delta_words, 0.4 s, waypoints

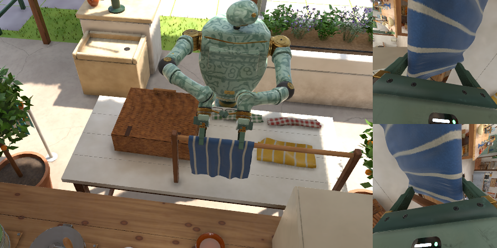R 66 1174 983, -9 64 -76, -10 -77 -63, 110. L 234 1174 959, -11 64 -76, 8 77 63, 110. Base. Camera 1474, 0 73 68, 100 0 0

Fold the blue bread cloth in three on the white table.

R left 1 down 10 near 9 tipaway 0 L left 2 down 10 near 10 tipaway 0 B500500500
